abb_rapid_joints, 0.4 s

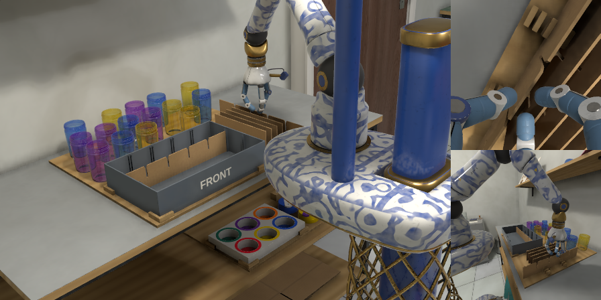R joints 21 44 -2 94 2 42 -114, 524 -198 96, 0 0 -100, 1 100 0, 20, tips 0 -18 146, 16 9 147, -16 9 146. Torso joints 589. Base. Camera -712 1104 803, 66 -61 -43, -70 -72 -5
MoveAbsJ [21.2,44.4,-2.5,93.9,2.3,41.6,-114.3], vmax, fine, tool0;
g_MoveTo 20.5;
Set_thumb [0.0,-18.2,146.5];
Set_index [16.0,9.1,146.6];
Set_middle [-15.8,8.8,146.5];
Set_torso [588.9];
Set_base [0.0,0.0,0.0];

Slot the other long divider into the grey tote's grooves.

MoveAbsJ [21.5,47.0,-2.2,93.9,2.2,38.9,-114.2], vmax, fine, tool0;
g_MoveTo 10.6;
Set_thumb [0.0,-12.0,146.5];
Set_index [12.0,7.1,146.6];
Set_middle [-11.8,6.8,146.5];
Set_base [0.1,0.1,0.0];
